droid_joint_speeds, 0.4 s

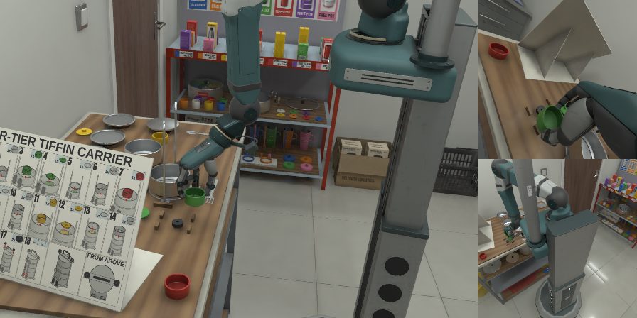R joints -35 68 118 -46 0, 423 271 997, 4 3 -100, 82 57 5, 30, tips 15 15 124, 15 76 126, 6 44 64. Torso joints 980. Base. Camera 98 1281 1620, 19 -87 -45, -97 -24 6

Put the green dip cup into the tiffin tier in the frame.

[0.43, -0.01, 0.08, -0.22, -0.09, 0.84, 0.000, 0.000, 0.000, 0.000, 0.000, 0.000, 0.000, 0.000, 0.000, 0.000, 0.000, 0.000, 0.000]
